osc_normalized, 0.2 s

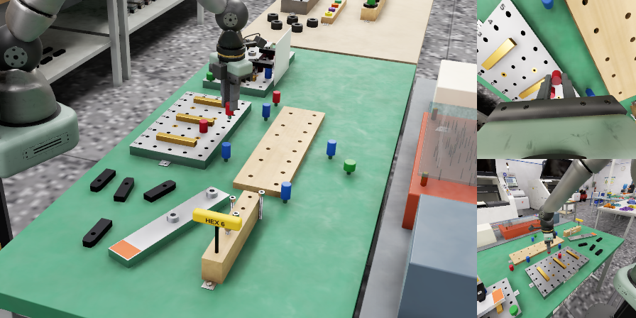R 381 -361 909, 0 0 -100, -17 -98 0, 20. Base. Camera -693 -1235 1547, 68 53 -50, 63 -78 3

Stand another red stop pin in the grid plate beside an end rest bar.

[0.173, 0.263, 0.010, 0.000, 0.000, 0.000, 1.00, 0.000, 0.000, 0.000]
